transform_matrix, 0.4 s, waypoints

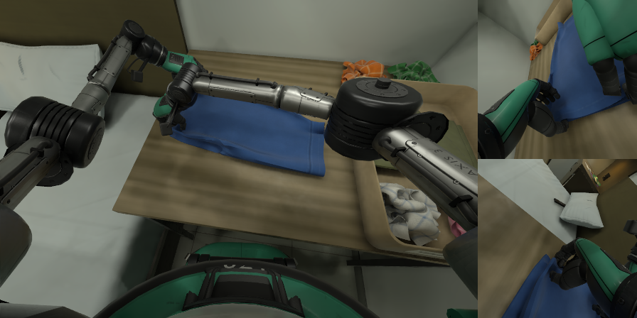R 506 213 797, 17 -9 -98, 25 97 -4, 16, tips 15 32 124, 21 62 125, 4 64 125, -13 58 122, -28 60 109. L 662 180 809, 20 -12 -97, 0 99 -12, 51, tips 15 -14 124, 21 -80 125, 4 -80 125, -13 -81 122, -28 -83 109. Base. Head 2 52. Camera 137 3 1254, 49 3 -87, 4 -100 -1
right matrix: -0.952 0.252 0.172 0.506 0.240 0.967 -0.089 0.213 -0.189 -0.044 -0.981 0.797; gripper: 0.016; thumb: 0.015 0.032 0.124; index: 0.021 0.062 0.125; middle: 0.004 0.064 0.125; ring: -0.013 0.058 0.122; little: -0.028 0.060 0.109
left matrix: -0.979 -0.002 0.202 0.662 -0.026 0.993 -0.115 0.180 -0.200 -0.118 -0.973 0.809; gripper: 0.051; thumb: 0.015 -0.014 0.124; index: 0.021 -0.080 0.125; middle: 0.004 -0.080 0.125; ring: -0.013 -0.081 0.122; little: -0.028 -0.083 0.109
base: 0.000 0.000 0.000
head: 0.041 0.904

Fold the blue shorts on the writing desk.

right matrix: -0.952 0.252 0.171 0.507 0.240 0.967 -0.091 0.212 -0.188 -0.045 -0.981 0.795; gripper: 0.018; thumb: 0.015 0.030 0.124; middle: 0.004 0.065 0.125; ring: -0.013 0.059 0.122
left matrix: -0.979 -0.006 0.203 0.662 -0.033 0.991 -0.129 0.181 -0.200 -0.133 -0.971 0.803; gripper: 0.058; thumb: 0.015 -0.010 0.124; index: 0.021 -0.084 0.125; middle: 0.004 -0.084 0.125; ring: -0.013 -0.084 0.122; little: -0.028 -0.086 0.109
